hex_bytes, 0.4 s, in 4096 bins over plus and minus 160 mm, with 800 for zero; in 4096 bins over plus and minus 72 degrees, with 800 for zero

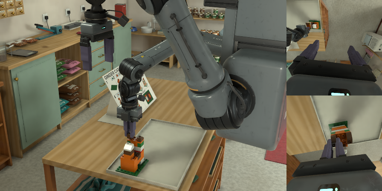R -53 686 1242, 0 100 0, 91 0 -41, 14. L -136 298 991, 0 100 0, -53 0 -85, 94. Base. Camera 831, 0 38 92, 100 0 0

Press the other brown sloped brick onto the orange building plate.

80580884C800800800FEC800800800800800800000800800800
